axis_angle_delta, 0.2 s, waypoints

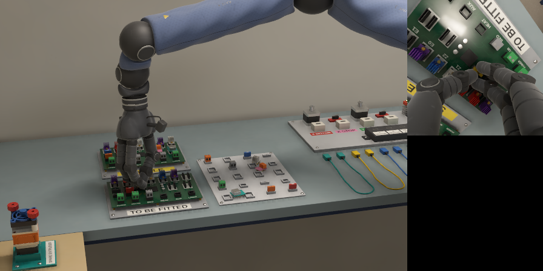R 913 52 35, -10 9 -99, 9 99 8, 0, tips 0 -7 174, 15 11 177, -15 4 175. Base. Camera 6 1234 774, 48 -78 -39, -85 -52 -1

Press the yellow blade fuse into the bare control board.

position: -0.2 0.0 1.3; rotation: -0.24 -0.96 0.12 0.2; thumb: 0.0 0.1 -0.1; index: 0.0 -0.1 0.0; middle: 0.0 -0.1 0.0
base: 0.0 0.0 0.0
